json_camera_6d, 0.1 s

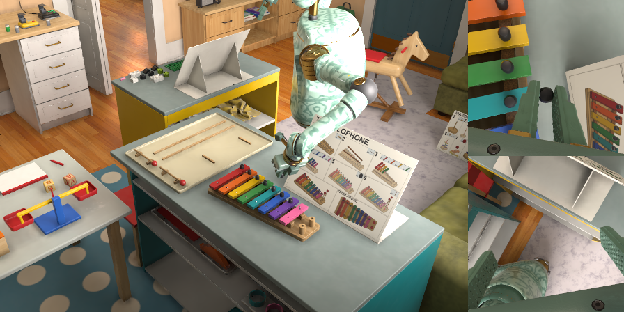R 132 -705 2431, -41 73 54, 10 -55 83, 110. L 172 61 1760, -19 46 87, 93 -19 31, 15. Base. Camera 1127, 0 -84 -55
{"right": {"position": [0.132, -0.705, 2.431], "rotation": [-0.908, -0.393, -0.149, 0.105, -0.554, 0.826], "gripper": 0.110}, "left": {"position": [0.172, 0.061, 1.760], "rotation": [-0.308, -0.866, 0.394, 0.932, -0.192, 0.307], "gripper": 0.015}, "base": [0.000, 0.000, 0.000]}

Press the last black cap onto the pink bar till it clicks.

{"right": {"position": [0.133, -0.705, 2.431], "rotation": [-0.907, -0.396, -0.147, 0.108, -0.553, 0.826], "gripper": 0.110}, "left": {"position": [0.192, 0.082, 1.724], "rotation": [-0.433, -0.833, 0.344, 0.862, -0.272, 0.428], "gripper": 0.000}, "base": [0.000, 0.000, 0.000]}
